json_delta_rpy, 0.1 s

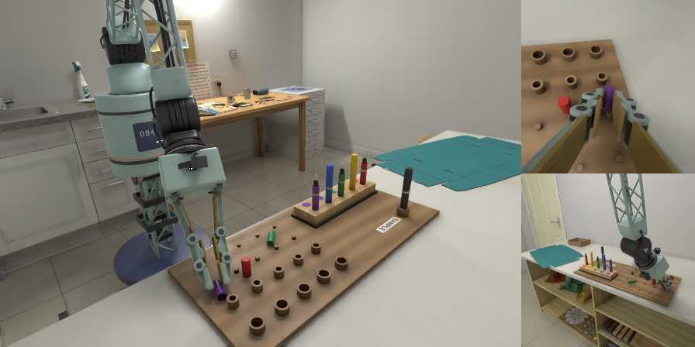R 976 -228 43, 62 -21 -76, -31 -95 1, 16. Base. Camera 1399 -447 440, -72 58 -39, 64 76 -5

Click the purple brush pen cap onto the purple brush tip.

{"arm": {"position": {"x": 0.0, "y": 0.0, "z": 6.1}, "grip": 0.00}}
